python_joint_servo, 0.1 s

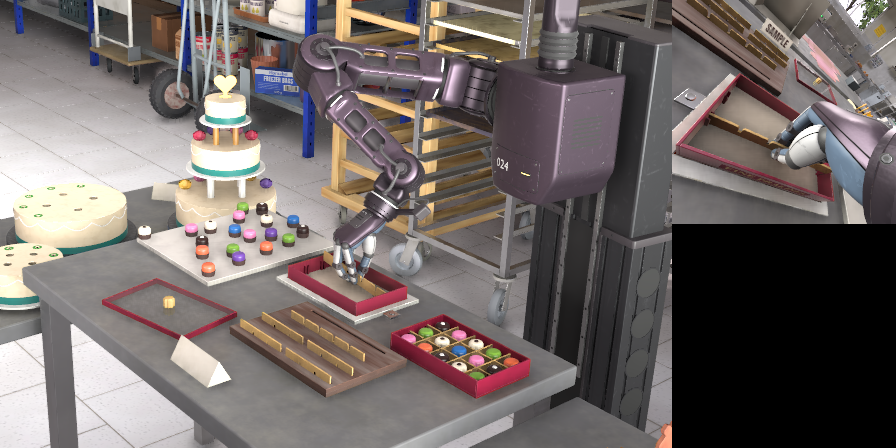R joints 103 29 -133 138 33 -78 130, 399 -77 23, 3 2 -100, 100 -8 2, 1, tips 12 31 104, 19 42 105, 6 45 105, -8 34 54, -18 33 49. Torso joints 644. Base. Camera 1372 1408 828, -49 -79 -37, -85 52 3
arm.servo_j([1.797, 0.508, -2.326, 2.409, 0.577, -1.357, 2.267])
arm.gripper.move(0.001)
arm.move_thumb(0.012, 0.031, 0.104)
arm.move_index(0.019, 0.042, 0.105)
arm.move_middle(0.006, 0.045, 0.105)
arm.move_ring(-0.008, 0.034, 0.054)
arm.move_little(-0.018, 0.033, 0.049)
torso.move(0.644)
base.move(0.000, 0.000, 0.000)

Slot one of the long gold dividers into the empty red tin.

arm.servo_j([1.796, 0.508, -2.327, 2.407, 0.575, -1.356, 2.267])
arm.gripper.move(0.004)
arm.move_thumb(0.012, 0.027, 0.105)
arm.move_index(0.019, 0.045, 0.106)
arm.move_middle(0.006, 0.048, 0.105)
arm.move_ring(-0.008, 0.034, 0.053)
